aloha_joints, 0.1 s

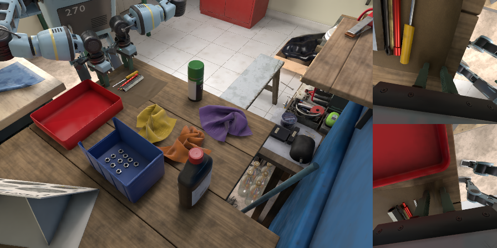R joints 109 30 -101 111 -102 79 -24, 431 -97 13, 0 0 -100, -96 -29 0, 24. L joints 100 24 -92 116 72 -89 20, 380 51 13, 0 0 -100, -95 -30 0, 27. Torso joints 402. Base. Camera 1390 -309 750, -54 38 -75, 58 81 -1
[1.737, 0.414, -1.608, 2.021, 1.249, -1.552, 0.346, 0.24, 1.910, 0.518, -1.763, 1.930, -1.775, 1.372, -0.423, 0.22, 0.402, 0.000, 0.000, 0.000]

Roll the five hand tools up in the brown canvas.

[1.734, 0.416, -1.610, 2.016, 1.245, -1.547, 0.340, 0.23, 1.906, 0.514, -1.765, 1.918, -1.778, 1.368, -0.430, 0.21, 0.401, 0.000, 0.000, 0.000]
